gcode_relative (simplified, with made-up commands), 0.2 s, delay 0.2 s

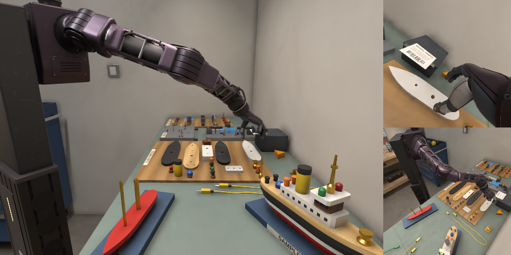R 529 -502 86, 9 5 -99, 57 -82 1, 59, tips 12 4 104, 20 75 106, 6 75 105, -8 34 56, -18 32 50. Base. Camera -312 -830 357, 77 58 -26, 60 -80 -1

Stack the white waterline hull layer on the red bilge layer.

G91 G1 X-1.5 Y-0.5 Z-8.8 A-0.1 B-0.2 C-0.2 S58.6
